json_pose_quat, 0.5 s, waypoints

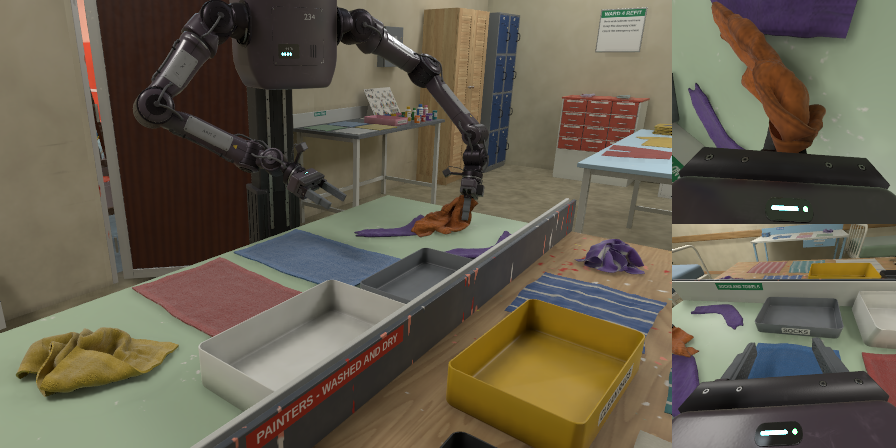R 386 -22 186, 75 51 -42, 56 -83 0, 80. L 339 509 42, 25 -34 -90, -53 73 -43, 8. Base. Camera 1564 -671 562, -83 46 -31, 49 87 0
{"right": {"position": [0.386, -0.022, 0.186], "rotation": [0.156, -0.805, -0.247, -0.515], "gripper": 0.080}, "left": {"position": [0.339, 0.509, 0.042], "rotation": [0.068, -0.302, 0.928, -0.207], "gripper": 0.008}, "base": [0.000, 0.000, 0.000]}

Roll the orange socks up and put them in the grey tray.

{"right": {"rotation": [0.157, -0.805, -0.247, -0.515]}, "left": {"position": [0.340, 0.515, 0.042], "rotation": [0.067, -0.302, 0.928, -0.207], "gripper": 0.005}}
